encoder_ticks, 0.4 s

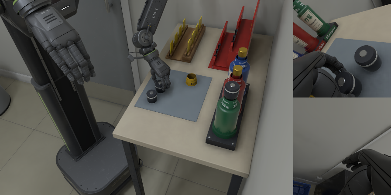R joints 134 41 -116 98 93 -68 55, 564 -175 490, 0 0 -100, 100 0 0, 81, tips 13 -10 103, 18 89 104, 3 90 105, -11 90 102, -24 88 86. L joints 59 61 -113 119 2 -54 97, 397 226 32, 0 0 -100, -100 6 0, 42, tips 12 -12 104, 20 -66 105, 5 -67 105, -8 -34 55, -18 -32 49. Torso joints 924. Base. Camera 984 -358 823, -53 45 -72, 71 69 -9
3575,2518,730,3164,3102,1270,2674,81,13,-10,103,18,89,104,3,90,105,-11,90,102,-24,88,86,2723,2738,763,3397,2068,1438,3151,42,12,-12,104,20,-66,105,5,-67,105,-8,-34,55,-18,-32,49,924,0,0,2048

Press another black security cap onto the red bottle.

3575,2518,730,3163,3102,1270,2674,81,13,-10,103,18,89,104,3,90,105,-11,90,102,-24,88,86,2719,2734,764,3391,2065,1440,3154,23,13,-29,101,19,-57,104,5,-58,103,-8,-34,55,-18,-32,49,924,0,0,2048
